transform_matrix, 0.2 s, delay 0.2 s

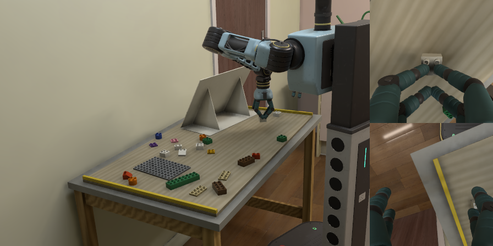R 352 -298 882, 0 0 -100, 0 100 0, 112, tips 19 -66 131, 19 66 131, -19 66 131, -19 -66 131. L 319 49 851, 0 -1 -100, -60 -80 0, 5, tips 18 11 130, 19 -11 131, -19 -6 129, -19 6 129. Base. Camera -945 1427 1465, 76 -56 -32, -61 -79 -7
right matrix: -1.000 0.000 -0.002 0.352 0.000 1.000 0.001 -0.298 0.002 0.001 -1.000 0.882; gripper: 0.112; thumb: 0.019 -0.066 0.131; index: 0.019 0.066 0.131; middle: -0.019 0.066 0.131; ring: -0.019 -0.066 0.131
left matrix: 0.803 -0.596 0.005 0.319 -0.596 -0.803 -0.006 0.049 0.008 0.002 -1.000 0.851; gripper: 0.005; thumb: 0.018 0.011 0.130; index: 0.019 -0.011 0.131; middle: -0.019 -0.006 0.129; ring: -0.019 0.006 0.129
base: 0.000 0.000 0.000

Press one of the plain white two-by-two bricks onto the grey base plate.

right matrix: -1.000 0.000 -0.002 0.352 0.000 1.000 -0.001 -0.298 0.002 -0.001 -1.000 0.882
left matrix: 0.881 -0.473 -0.003 0.343 -0.473 -0.881 0.000 0.160 -0.003 0.001 -1.000 0.850; gripper: 0.000; thumb: 0.018 0.002 0.127; index: 0.019 0.004 0.124; middle: -0.019 0.003 0.125; ring: -0.019 -0.003 0.124
